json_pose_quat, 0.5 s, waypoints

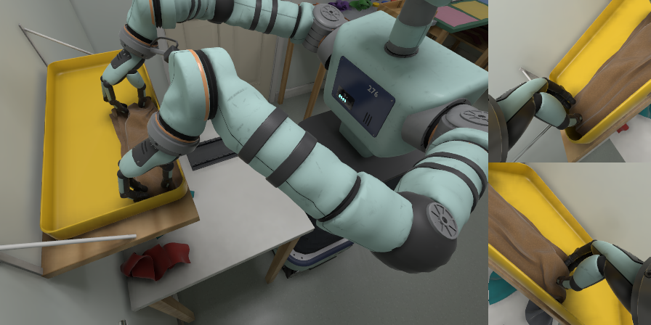R 629 -122 362, 0 0 -100, 100 0 0, 21, tips 13 23 105, 18 56 105, 3 56 105. L 628 93 362, 0 0 -100, -100 0 0, 20, tips 13 -23 104, 17 -56 105, 3 -56 105. Base. Camera 586 336 709, -26 -53 -80, -91 40 3
{"right": {"position": [0.629, -0.122, 0.362], "rotation": [0.002, -0.707, -0.707, 0.001], "gripper": 0.021, "thumb": [0.013, 0.023, 0.105], "index": [0.018, 0.056, 0.105], "middle": [0.003, 0.056, 0.105]}, "left": {"position": [0.628, 0.093, 0.362], "rotation": [0.002, -0.707, 0.707, -0.002], "gripper": 0.020, "thumb": [0.013, -0.023, 0.104], "index": [0.017, -0.056, 0.105], "middle": [0.003, -0.056, 0.105]}, "base": [0.000, 0.000, 0.000]}

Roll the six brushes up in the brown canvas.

{"right": {"position": [0.629, -0.123, 0.362], "thumb": [0.012, 0.022, 0.105]}, "left": {"gripper": 0.004, "thumb": [0.013, -0.034, 0.102], "index": [0.017, -0.049, 0.103], "middle": [0.004, -0.052, 0.104]}}
